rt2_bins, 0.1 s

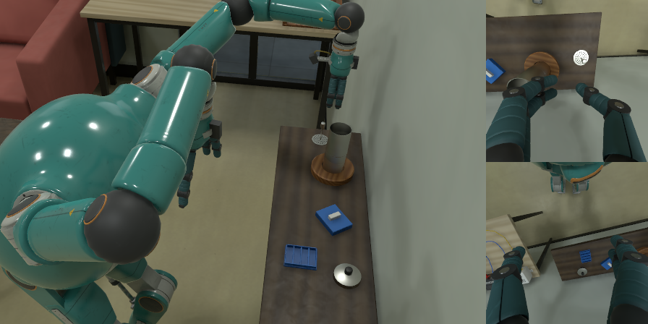R 303 -31 296, 0 0 -100, 0 100 0, 126, tips 0 -75 146, 12 74 147, -12 74 147. L 493 476 188, 0 0 -100, -10 99 0, 28, tips 0 22 145, 12 -22 146, -12 -23 146. Base. Camera 582 -670 950, -21 71 -67, 95 31 3

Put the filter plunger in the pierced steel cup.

0 128 128 128 128 128 128 0 128 128 128 128 128 128 128 128 128 123 138 114 128 128 128 210 128 136 131 128 123 129 128 123 129 128 128 128
